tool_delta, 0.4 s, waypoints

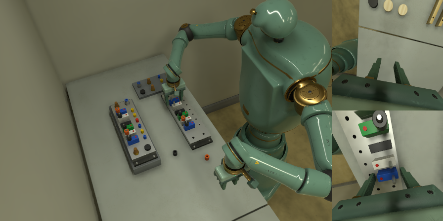R -16 1063 997, 0 100 0, -92 0 -39, 68. L 174 937 461, 0 100 0, -92 0 -39, 36. Camera 1920, -4 75 66, 100 5 0

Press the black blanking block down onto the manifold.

R511500502500500500500 L500500500
